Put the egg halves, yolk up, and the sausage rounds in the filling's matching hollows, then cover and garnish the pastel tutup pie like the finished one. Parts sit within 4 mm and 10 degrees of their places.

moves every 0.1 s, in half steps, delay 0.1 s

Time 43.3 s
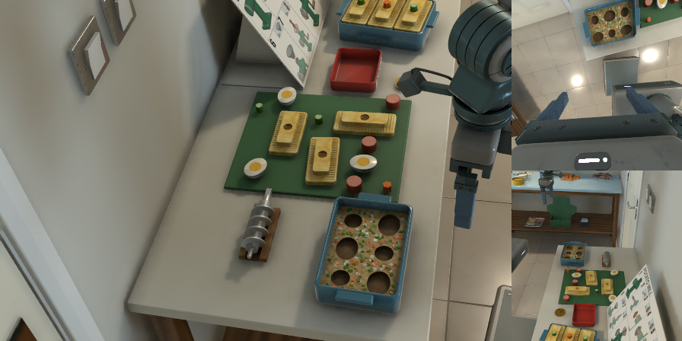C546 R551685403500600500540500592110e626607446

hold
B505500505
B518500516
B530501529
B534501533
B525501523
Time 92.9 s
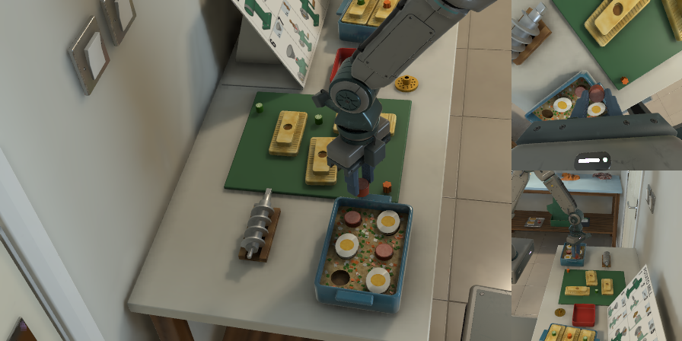C546 R519746462500600501572499569029e573620443

R464500398
R465502398
R465504398
R467506403
R473510424
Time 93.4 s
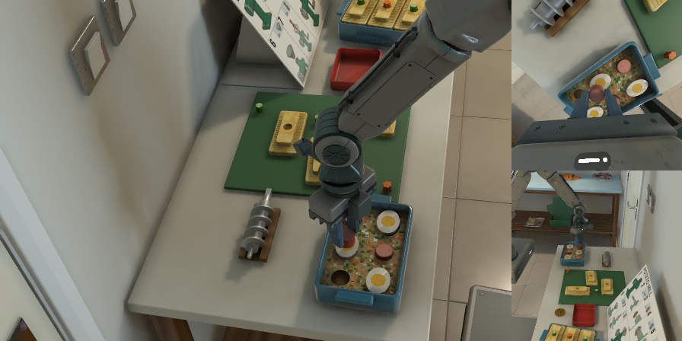C546 R510746434500600501572500569029e572624430

R483514451
R491512476
hold
R500500500
hold
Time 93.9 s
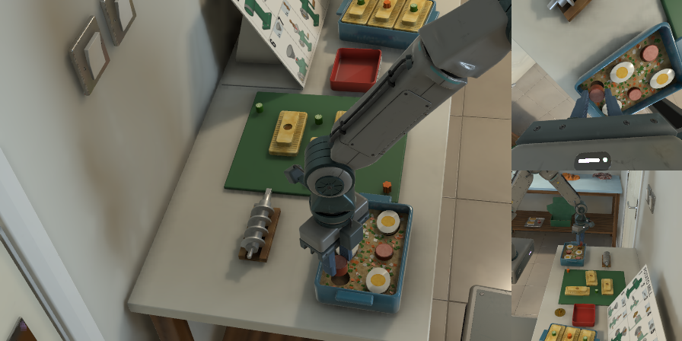C546 R507749425500600500572500569029e569628424

hold
hold
R502516499
R501532498e483516486
R499536498
R500526500
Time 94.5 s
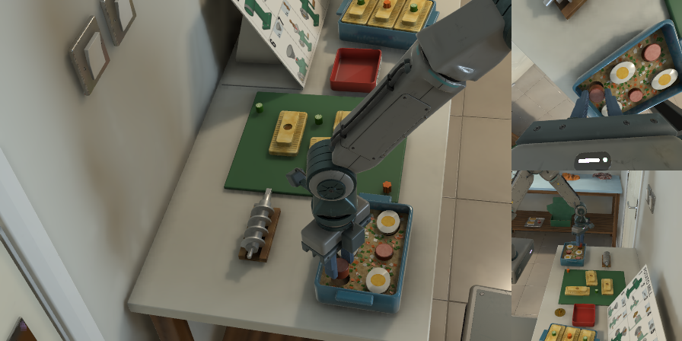C546 R507752425500600500572500569029e567629423

R502520501
R501516502
hold
R500502500
hold
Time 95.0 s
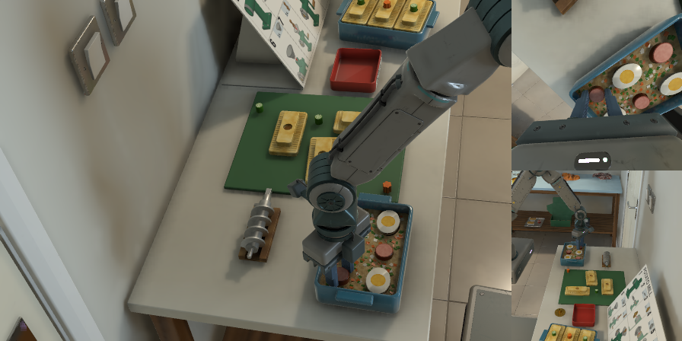C546 R507757425500600500572500569029e564631422

hold
R500500500500500500504
hold
hold
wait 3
R500468500
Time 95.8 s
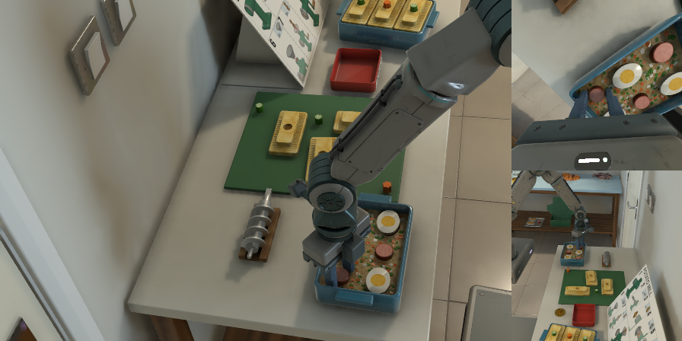C546 R507757425500600500572500569033e565631422

R502438506500502500500
R502436535500512500500
R499460567500524500508
R496480593500534500500
R497490603500536500500
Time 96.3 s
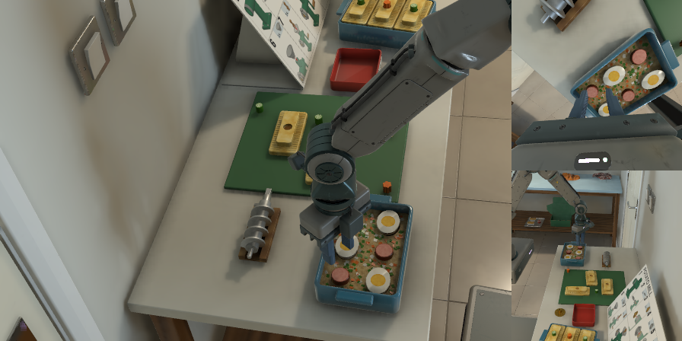C546 R507746431500600500578500563035e570626426

R496498607500536500500
R494500608500536500500
R494500606500536500500
R496498607500534500500
R496500607500534500500
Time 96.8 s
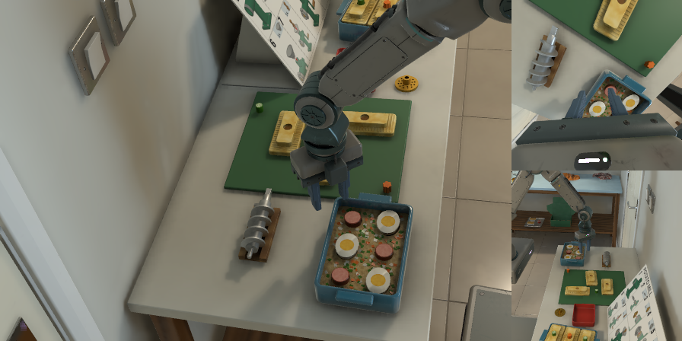C546 R506745459500600500594500534041e566626436

R496500607500536500500e470518532
R494504606500536500500e468522532
R495512604502536499500
R495530597502536499500
R497544582500532500500
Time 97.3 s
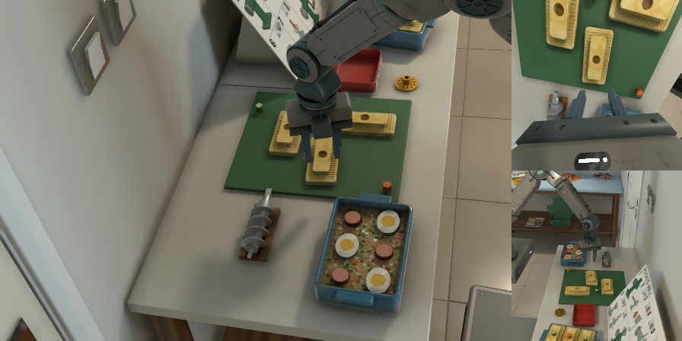C546 R504746487500600500600500503041e558631446

R499550552500524500500
R499544525500514500500
R500528506
hold
hold
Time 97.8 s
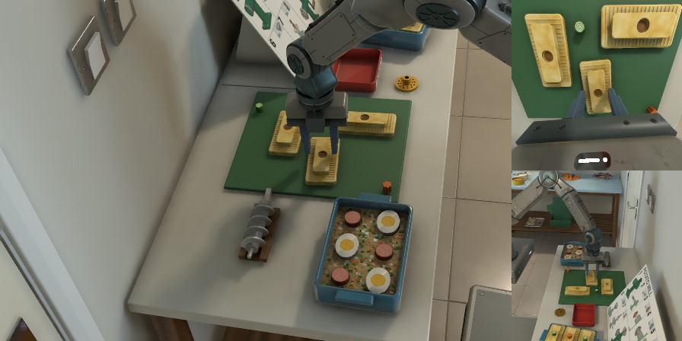C546 R504757500501600500599499484041e549639453

hold
hold
R501508498
R503516495500500500497
R503520495
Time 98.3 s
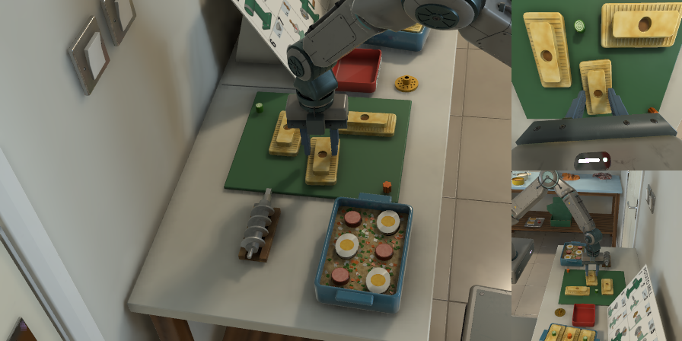C546 R504758499500600500599500484040e549639453

R502516499500500500497
R501510502
R500504500500502500497
R500500500
R500498500501500502497
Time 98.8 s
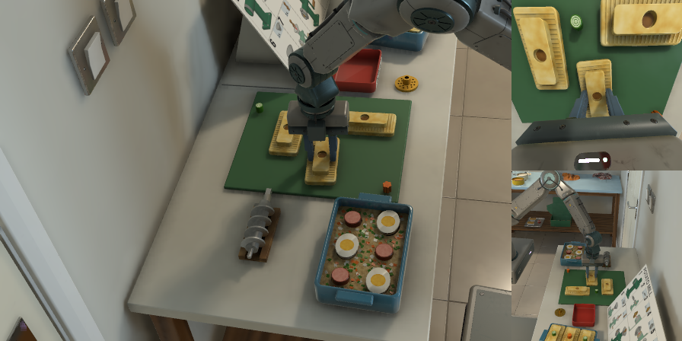C546 R504761499500600500599500484032e548641454

hold
R500500500500500500500
R500496500
R501476498
R502454493500496500500
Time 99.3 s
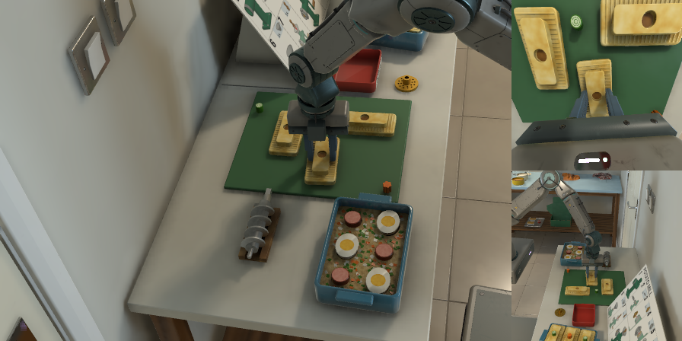C546 R504760499500600500599500484032e548640454

R504442478500484500500
R503444462500470500500
R507456448500462500500
R508470437500462500500
R509484433500462500500
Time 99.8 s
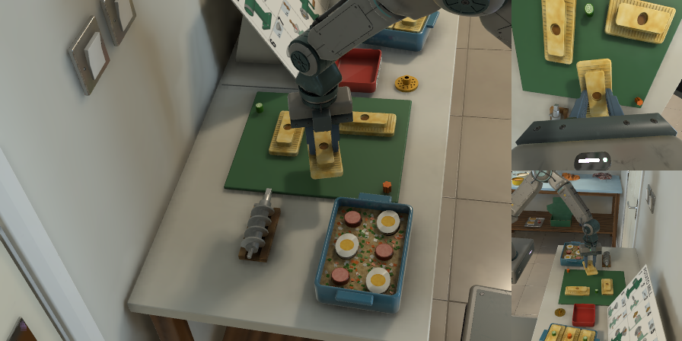C546 R506748490500600500600500505032e557632449

R509492431500462500500
R511496430500462500500
R510498428500462500500
R510498428499462498500
R508500429499462498500
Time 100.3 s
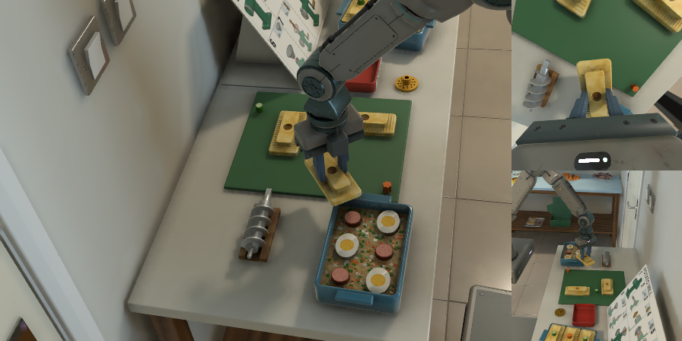C546 R508746472500600500592500539032e564626443

R509500431500462500500
R510500428500462500500e519492473
R511498430500462500500
R510500428498462501500
R509498431498462501500
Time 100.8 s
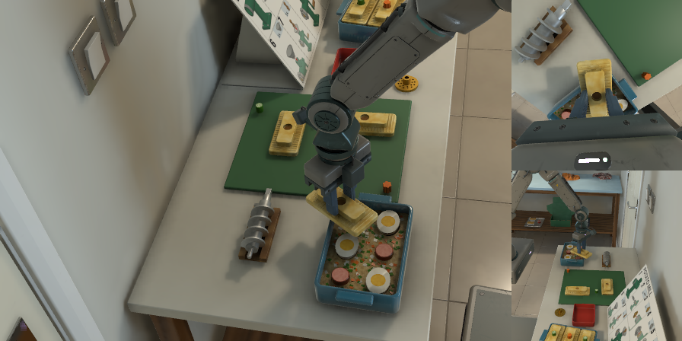C546 R511746453500600501573500568032e569624437

R509498431500462500500
R510500428500462500500
R510502428500462500500
R509502431500462500500
R509504433500464500500
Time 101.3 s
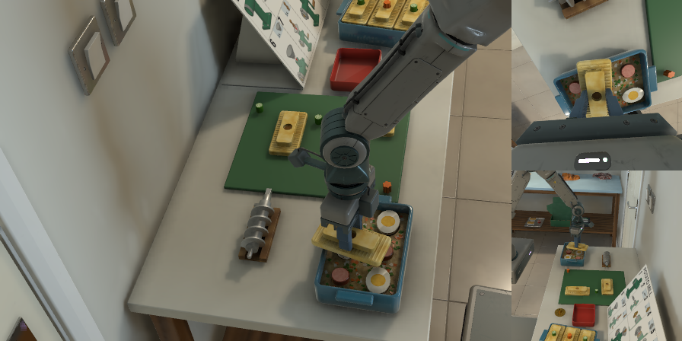C546 R513746434500600500545500589032e573622433

R508510441500472500500
R506514457500480500500
R503510474499488498500
hold
R500500500498500501500
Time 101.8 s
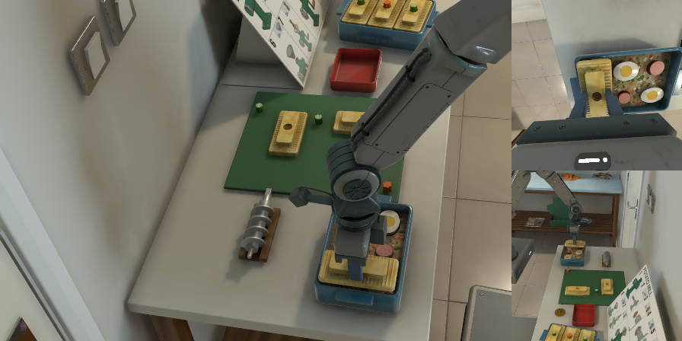C546 R515749422500600501527499596032e573624428

R501500502
hold
hold
R501506502
R501514502
R501516502
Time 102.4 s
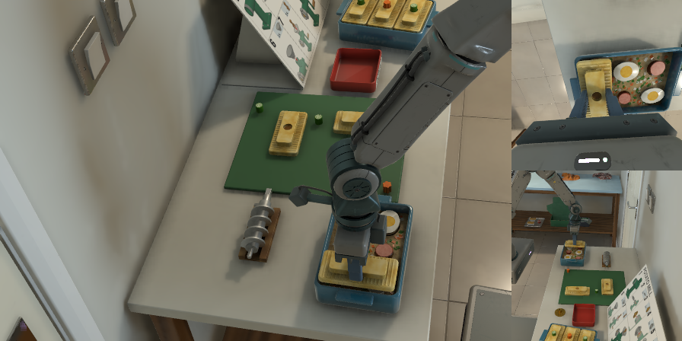C546 R515749423500600500527500596032e572624429

R500514500
hold
hold
hold
R501500502500500500509
